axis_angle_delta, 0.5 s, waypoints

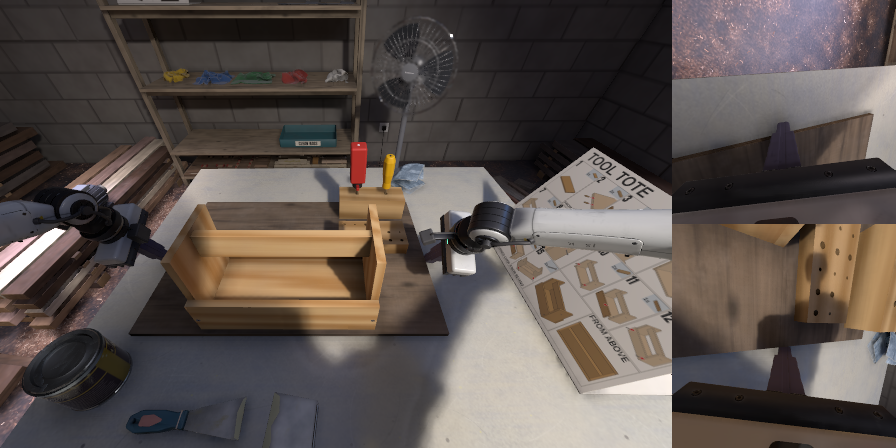R 578 -246 16, 46 4 -89, 89 -10 45, 0. L 580 439 17, 35 -7 -94, 94 9 34, 0. Base. Head 0 43. Camera 151 0 532, 73 0 -68, 0 -100 0

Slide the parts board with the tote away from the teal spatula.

right position: 5.0 4.2 0.2; rotation: 0.81 -0.21 0.54 4.8; gripper: 0.0
left position: 5.2 -1.0 0.1; rotation: -0.85 -0.25 -0.46 3.6
base: 0.0 0.0 0.0
head: 0.1 0.0
